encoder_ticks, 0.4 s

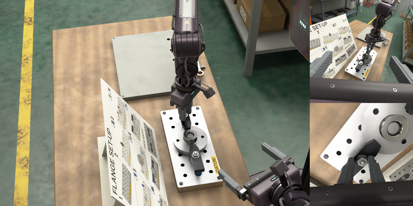R joints 98 31 -128 103 -56 0 -145, 441 -152 66, 0 0 -100, 83 56 0, 26. L joints 44 75 -37 90 -66 58 -140, 492 272 340, 11 -95 -28, -98 -15 13, 110. Torso joints 843. Base. Camera 901 826 1208, -24 -66 -71, -93 38 -4
3168,2402,595,3219,1412,2044,401,26,2547,2900,1626,3067,1300,2709,456,110,843,0,0,2048

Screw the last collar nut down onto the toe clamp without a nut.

3169,2400,593,3219,1413,2045,391,0,2545,2901,1628,3070,1301,2708,459,110,843,0,0,2048
